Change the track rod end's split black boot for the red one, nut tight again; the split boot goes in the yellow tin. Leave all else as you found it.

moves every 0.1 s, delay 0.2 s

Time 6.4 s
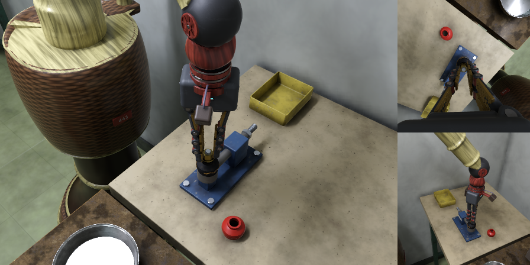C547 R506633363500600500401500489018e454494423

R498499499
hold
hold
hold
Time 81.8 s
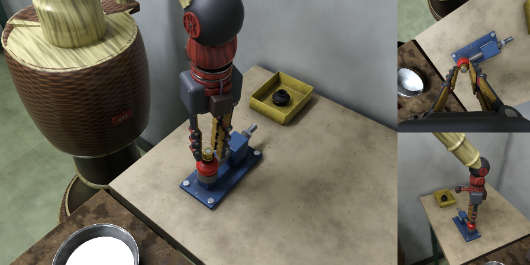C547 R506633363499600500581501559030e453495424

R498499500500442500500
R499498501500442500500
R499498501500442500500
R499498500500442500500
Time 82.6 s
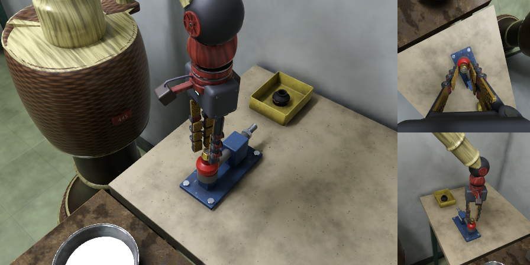C547 R506633363500600499435500576030e453495424

R499498500501442499500
R498498500500445500478
R498499500500457500500
R499499501500472500500
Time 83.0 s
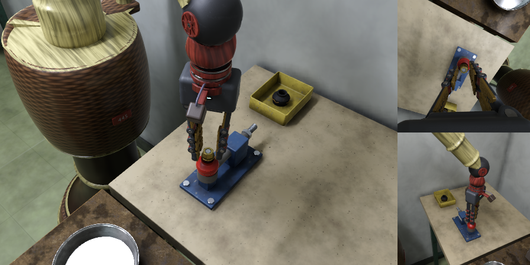C547 R506633363500600500400500504030e453495424

R499498501500486500500
R499498500
hold
hold
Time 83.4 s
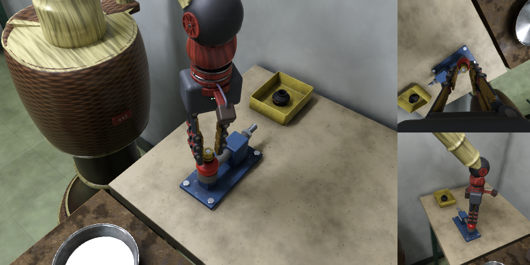C547 R506633363500600500405500468027e453495424

hold
hold
R498499500500523500500
R498499500500547500500
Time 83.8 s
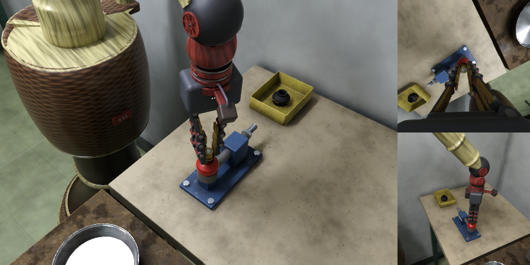C547 R506633363500600500405500468018e453495424

R499499500500559500500
R499499500500559500500
R499499500500559500500
R499499500500559500500
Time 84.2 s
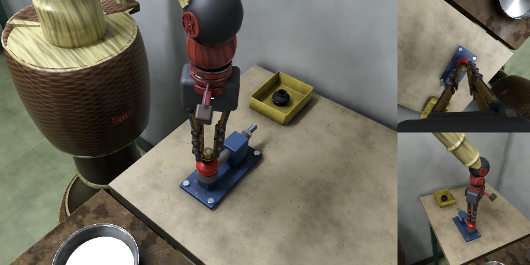C547 R506633363500600500405500530018e453495424

R499499500500559500500
R499499500500559500500
R499499500500559500500
R499499500500559500500
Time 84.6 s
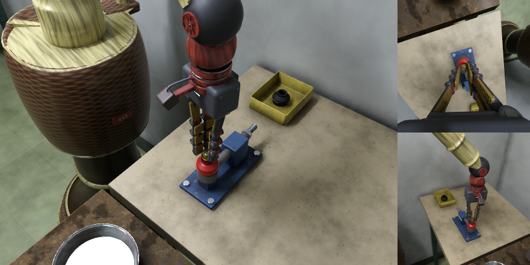C547 R506633363500600500458500591018e453495424

R499499500500559500500
R499499500500559500500
R499499500500559500500
R498499500500559500500
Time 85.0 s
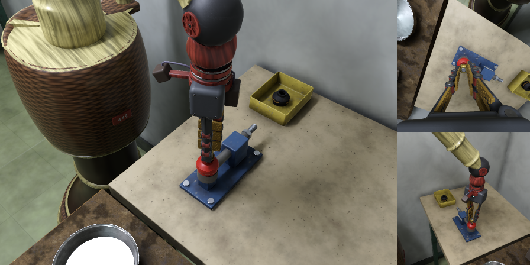C547 R506633363500600500539500592018e453495424

R498499500500559500500
R498499500500559500500
R498499500500559500500
R498499500500559500500
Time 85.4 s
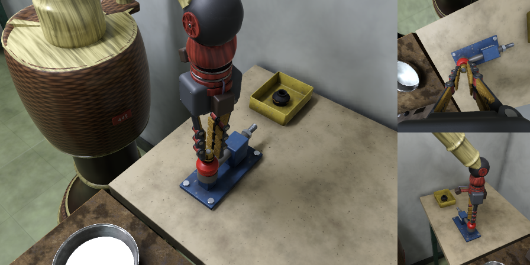C547 R506633363500600500594500533018e453495424

R498499500500559500500
R498499500500559500500
R498499500500559500500
R498499500500559500500
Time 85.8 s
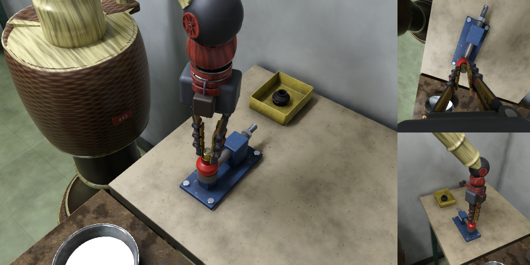C547 R506633363500600500588500452018e453495424

R498499500500559500500
R498499500500559500512
R498499500500559500500
R498499500500556500500
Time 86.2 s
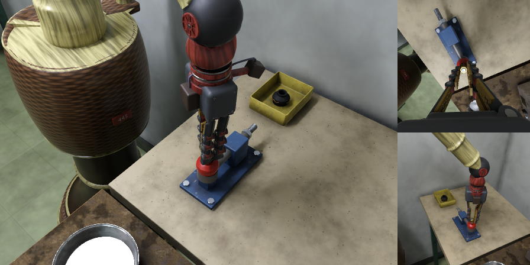C547 R506633363500600500523500403018e453495424

R499499500500536500500
R499498500500515500500
hold
hold
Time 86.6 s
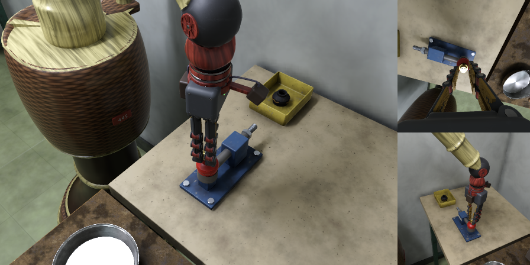C547 R506633363500600500461500408030e453495424

hold
hold
R499499501500476500500
R499499501500453500500
R499498500500442500500
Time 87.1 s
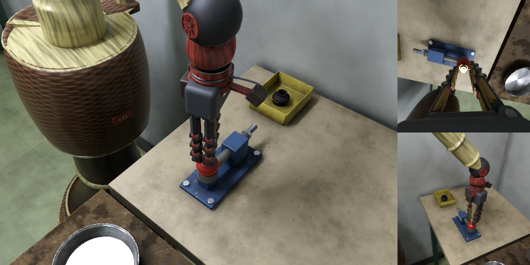C547 R506633363500600500471500404030e453495424

R499498500500442500500
R498498500500441500500
R498499501501441500500
R498498500501441500500
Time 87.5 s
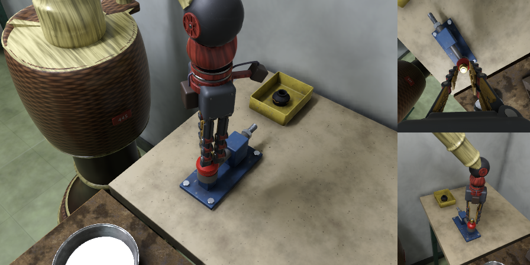C547 R506633363500600500551500414030e453495424

R499499500500441499500
R499499500500441499500
R498499501500441500500
R499498500500441500500
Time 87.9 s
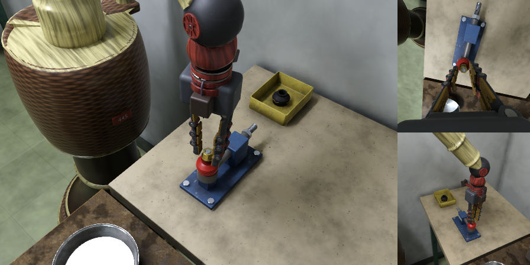C547 R506633363500600500598500480030e453495424

R499498500500441500500
R499498500500441500500
R498498500500441500500
R498498500500441499500
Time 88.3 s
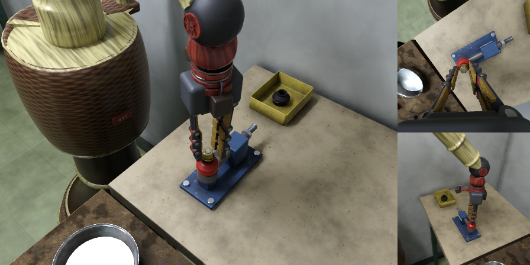C547 R506633363499600500581501559030e453495424

R499499500500441499500
R499499500500441500500
R499499500500441500500
R499498500500442500500
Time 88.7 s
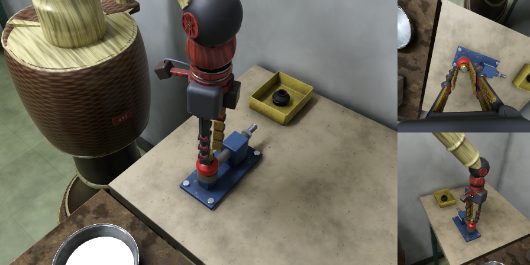C547 R506633363500600500510500599030e453495424

R498498501500442500500
R498498501500441500500
R498499501500441500500
R499499500500441499500
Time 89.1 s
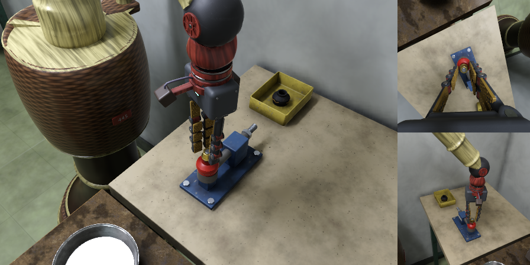C547 R506633363500600500434500575030e453495424

R499499500500441499500
R499498500500441500500
R498498500500444500478
R499498500500457500500
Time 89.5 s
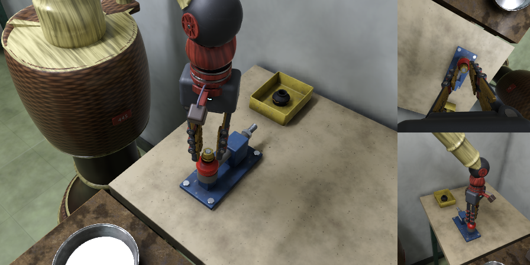C547 R506633363500600500400500501030e453495424

R498499500500472500500
R498499501500486500500
hold
R499498500
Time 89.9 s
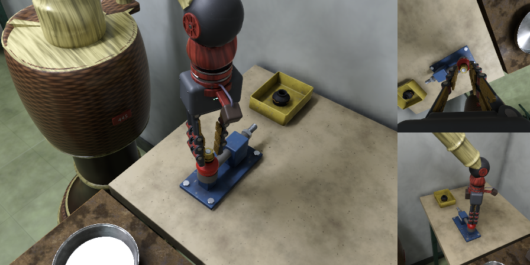C547 R506633363500600500410500457027e453495424

Re500504500
hold
hold
hold
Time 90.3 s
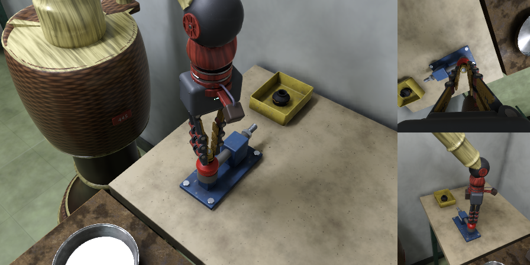C547 R506633363500600500410500457018e453496424

hold
R499498500500523499500
R499498500500546500500
R499498500500558500500
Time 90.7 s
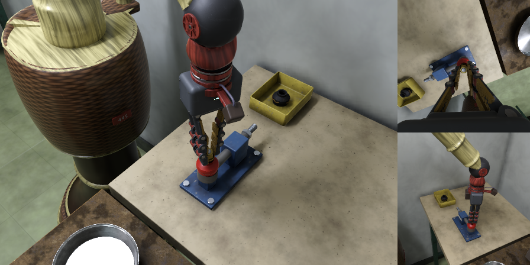C547 R506633363500600500406500466018e453496424

R499498500500559500500
R499498500500559500500
R498498500500559500500
R498498500500559500500
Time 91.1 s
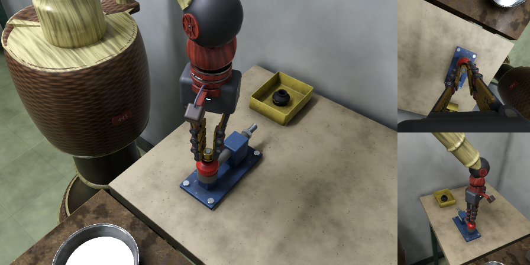C547 R506634363500600500411500546018e453496424

R498498500500559500500
R498498500500559501500
R498498500500559501500
R498498500500559500500
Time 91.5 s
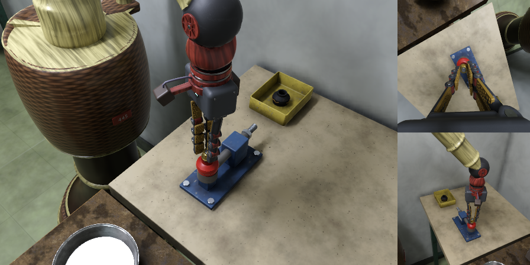C547 R506634363500600500475500597018e453496424

R498498500500559500500
R498498500500559500500
R498498500500559500500
R498498500500560501500
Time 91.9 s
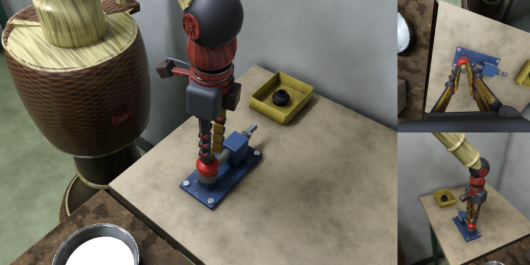C547 R506634363500600500555500584018e453496424

R498498500500560501500
R498498501500559500500
R498498501500559500500
R498498501500559500500
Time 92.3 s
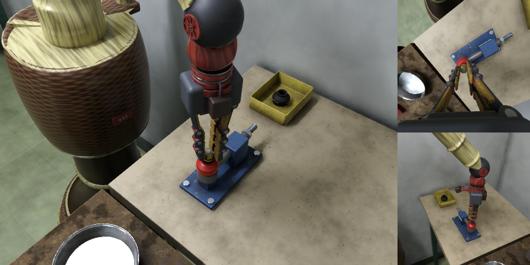C547 R506634363500600500599500515018e453496424

R498498501500559500500
R499498501500559500500
R499498501500559500500
R499498501500559500500
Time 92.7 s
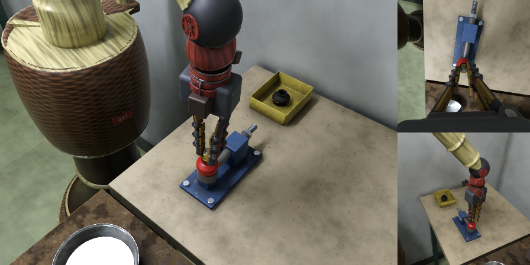C547 R506634363500600500577500437018e453496424

R499498500500559500500
R499498500500559500500
R499498500500557500512
R499498500500548500500
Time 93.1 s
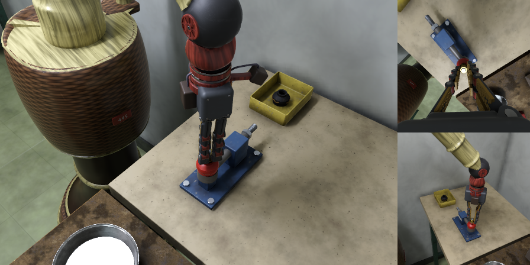C547 R506634363500600500505500400018e453496424

R499498500500535500500
R499498500500519500500
hold
R498498500500501500500
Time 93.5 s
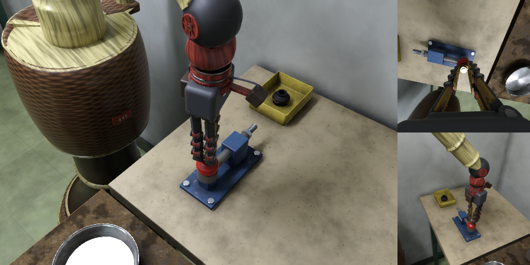C547 R506634363500600500455500411030e453496424

hold
hold
R499499501
hold
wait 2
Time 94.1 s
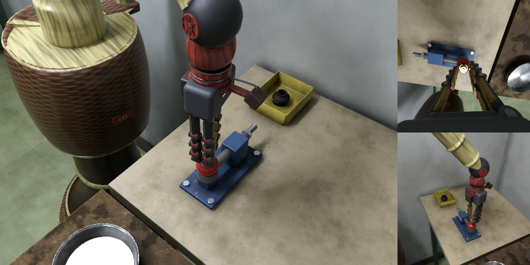C547 R506634363500600500454500411030e453496424

R498498500500477500500
R498498500500454500500
R499498500500442500500
R499499500501441500500
R499499500501441500500
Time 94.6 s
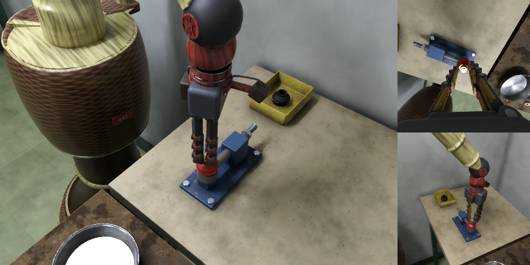C547 R506634363500600500493500400030e453496424

R499499500500441499500
R499498500500441499500
R498498501500441500500
R498498500500441500500
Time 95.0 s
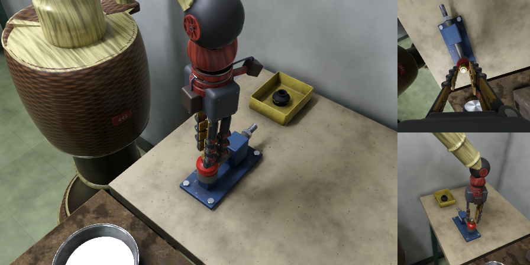C547 R506634363500600500569500428030e453496424

R498499500500441500500
R499499500500441500500
R499498501500441500500
R499498500500441500500
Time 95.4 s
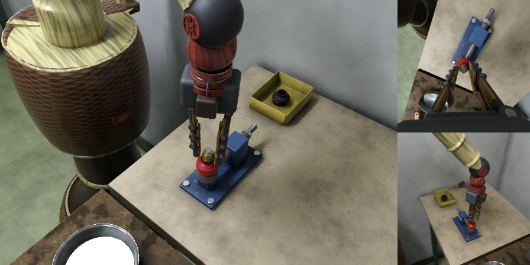C547 R506634363499600500600501503030e453496424

R498498500500441500500
R498499500501441500500
R499498500501441500500
R499498500500441499500
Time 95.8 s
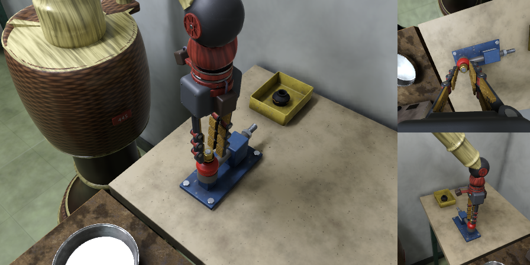C547 R506634363499600500565501576030e453496424

R499498500500441499500
R498499501500441500500
R498499500500441500500
R499499500500441499500
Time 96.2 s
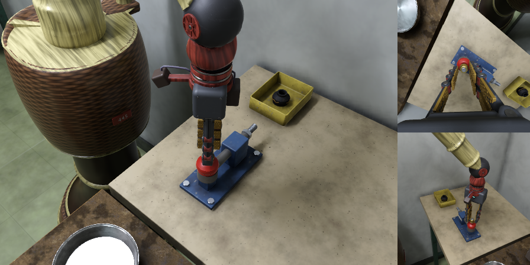C547 R506634363500600500487500599030e453496424

R499498500500441499500
R498498501500441500500
R498498501500441500478
R499499500500442500500
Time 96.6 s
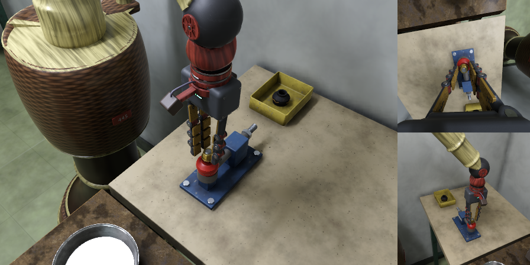C547 R506634363500600500418500557030e453495424

R499499500500447499500
R499498500500467499500
R498498500500487500500
hold
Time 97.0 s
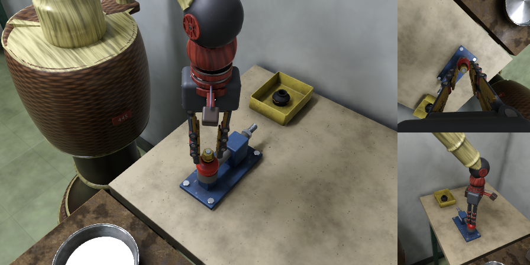C547 R506634363500600500401500483030e453495424

hold
hold
hold
R498499500500523500500
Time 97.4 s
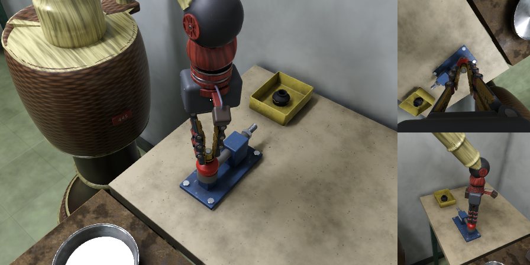C547 R506634363500600500402500479019e453496424

R499499500500546500500
R499499500500558500500
R499499500500559500500
R499499500500559500500
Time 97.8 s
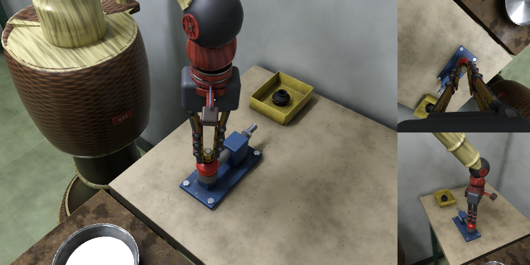C547 R506634363500600500402500519018e453496424

R499499500500559500500
R499499500500559500500
R499499500500559500500
R499499500500559500500
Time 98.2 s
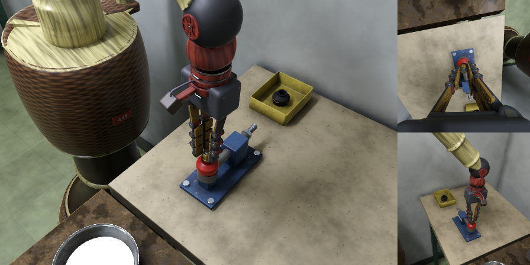C547 R506634363500600500449500586018e453496424

R499499500500559500500
R499499500500559500500
R499499500500559501500
R499499500500560501500
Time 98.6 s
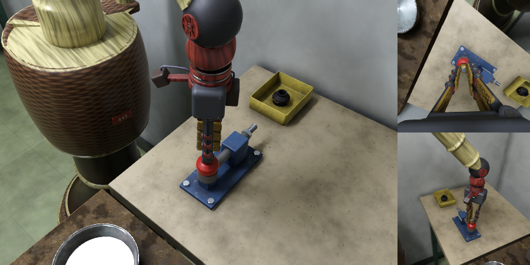C547 R506634363500600500529500596018e453496424

R499499500500560500500
R498499500500559500500
R498499500500559500500
R498499500500559500500
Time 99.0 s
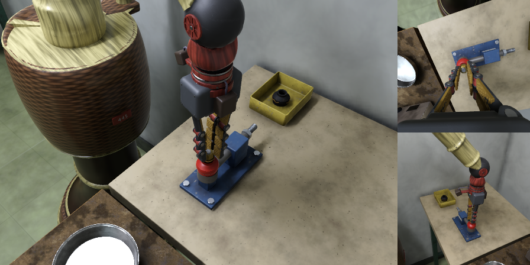C547 R506634363500600500591500542018e454496424

R498499500500559500500
R498499500500559500500
R498499500500559500500
R498499500500559501500
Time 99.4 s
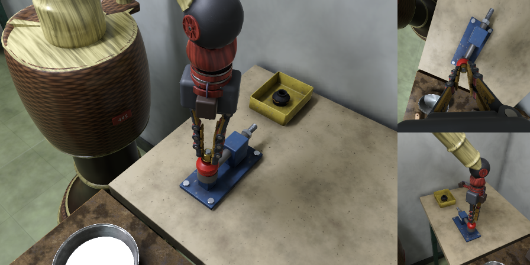C547 R506634363500600501592500461018e453496424

R498499500500559501500
R498499500500559501500
R498499500500559500512
R498499500500559500500
